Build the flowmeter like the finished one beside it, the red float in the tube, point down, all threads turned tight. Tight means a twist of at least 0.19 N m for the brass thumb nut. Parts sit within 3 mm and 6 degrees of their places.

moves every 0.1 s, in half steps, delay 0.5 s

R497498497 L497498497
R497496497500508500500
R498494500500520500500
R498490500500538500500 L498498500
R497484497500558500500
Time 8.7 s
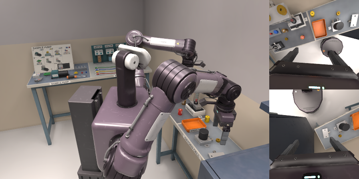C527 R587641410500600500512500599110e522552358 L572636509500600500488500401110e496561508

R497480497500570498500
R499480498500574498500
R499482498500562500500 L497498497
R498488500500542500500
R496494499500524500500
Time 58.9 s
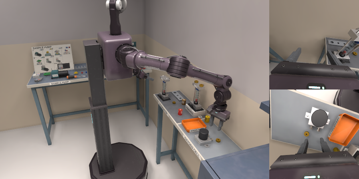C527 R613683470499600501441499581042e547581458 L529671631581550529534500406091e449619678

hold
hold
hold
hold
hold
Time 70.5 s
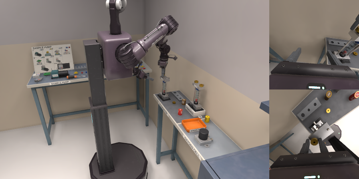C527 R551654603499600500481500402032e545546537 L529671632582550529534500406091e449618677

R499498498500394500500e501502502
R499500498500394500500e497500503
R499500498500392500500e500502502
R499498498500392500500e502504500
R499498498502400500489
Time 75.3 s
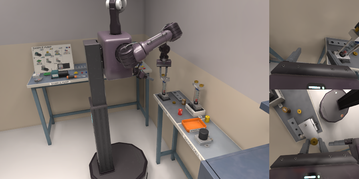C527 R552654603500600500400500495032e551555534 L529671632581550529534500406091e449618678

R499500496500394500500e473472516
R501498496500392500500e485484511
R499498498502392500500e497498503
R499498498502394500500e500502502
R500498498500394500500e500504502
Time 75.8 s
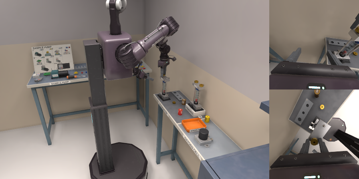C527 R551654603499600500453500412032e546547536 L529671632582550529534500406091e449619678

R499498498500392500500e501504502
R497498497500392500500e500502502
R499498498502394500500e500500502
R499500498502394500500e501502502
R499498498500392500500e501502502
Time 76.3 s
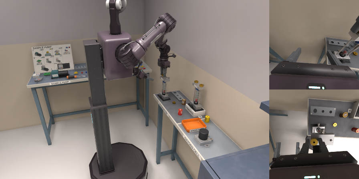C527 R552654603500600500550500414032e542543538 L529671632582550529534500406091e449618677

R499500498500400500488e497500505
R499500498500438500500
R499498498500476500500
hold
hold
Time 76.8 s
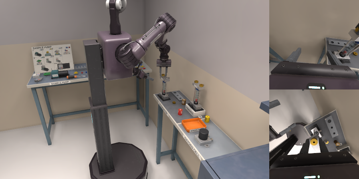C527 R552654603500600500600500498032e542543538 L529671632582550529534500406091e449618677

hold
hold
hold
hold
R500500494
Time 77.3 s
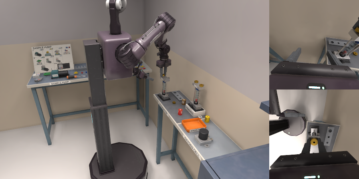C527 R551654603500600499589500546024e541542539 L529671632581550529534500406091e449618677

R500500492
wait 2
R501502494500546500500
R500502494500592500500
R498502493500606500500
R498504493498608500500
R497504495498610500500
R497504495500608500500
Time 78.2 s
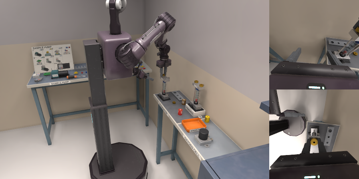C527 R552654603500600500589500545024e542542538 L529671632582550529534500406091e449618677

R497504495500608500500
R497504495500608500500e515532498
R495504495500610500500
R495504495500610500500
R497504495500608502500
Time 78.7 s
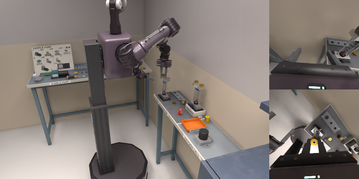C527 R552654603500600500589500454024e549550535 L529671632582550529534500406091e449618677

R497504497500608502500e504512501
R495504497500608500500
R495502497500608500500e502506500
R497502497500608502500e500500502
R497502497500608502500e497496503
